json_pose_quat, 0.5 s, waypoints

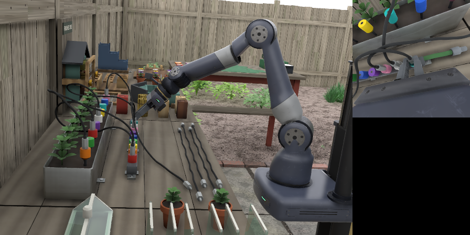R 617 -192 77, 70 1 -71, 0 -100 -2, 15. Base. Camera 625 1260 472, -11 -96 -26, -99 9 7
{"arm": {"position": [0.617, -0.192, 0.077], "rotation": [0.009, -0.925, 0.003, -0.379], "gripper": 0.015}, "base": [0.000, 0.000, 0.000]}

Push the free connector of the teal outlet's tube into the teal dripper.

{"arm": {"position": [0.611, -0.193, 0.079], "rotation": [0.009, -0.923, 0.003, -0.384], "gripper": 0.029}}
